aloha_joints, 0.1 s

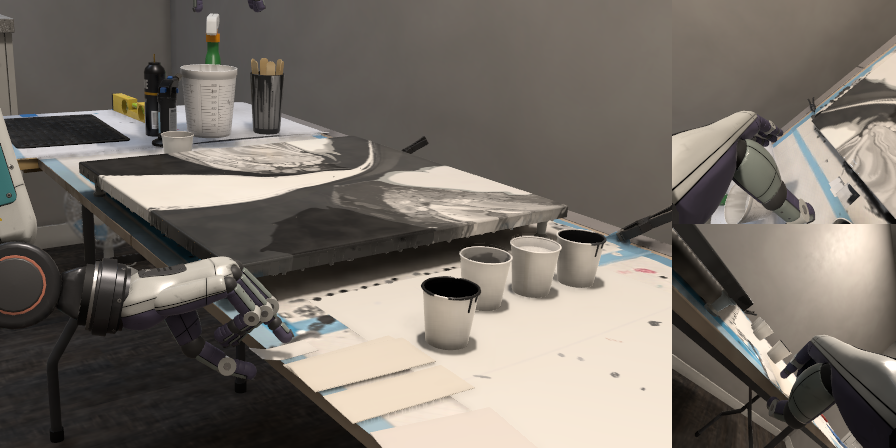R joints 16 82 -94 57 101 64 11, 292 -756 9, 59 -35 -73, 76 -9 65, 15, tips 15 24 122, 15 71 123, 6 37 87, -9 32 78, -18 32 70. L joints 81 9 -66 89 40 -98 66, 591 -72 277, 0 0 -100, -100 0 0, 93, tips 15 10 122, 21 -103 119, 4 -105 123, -13 -106 119, -28 -102 98. Torso joints 378. Camera -36 -1363 349, 53 79 -30, 84 -54 4
[1.410, 0.162, -1.160, 1.560, 0.696, -1.704, 1.145, 1.00, 0.015, 0.010, 0.122, 0.021, -0.103, 0.119, 0.004, -0.105, 0.123, -0.013, -0.106, 0.119, -0.028, -0.102, 0.098, 0.275, 1.432, -1.635, 0.995, 1.762, 1.122, 0.189, 0.16, 0.015, 0.024, 0.122, 0.015, 0.071, 0.123, 0.006, 0.037, 0.087, -0.009, 0.032, 0.078, -0.018, 0.032, 0.070, 0.378]

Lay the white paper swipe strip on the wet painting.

[1.410, 0.161, -1.159, 1.559, 0.696, -1.705, 1.146, 1.00, 0.015, 0.010, 0.122, 0.021, -0.103, 0.119, 0.004, -0.105, 0.123, -0.013, -0.106, 0.119, -0.028, -0.102, 0.098, 0.228, 1.318, -1.625, 0.841, 1.820, 1.279, 0.183, 0.16, 0.015, 0.024, 0.122, 0.015, 0.071, 0.123, 0.006, 0.036, 0.086, -0.009, 0.032, 0.078, -0.018, 0.032, 0.071, 0.378]
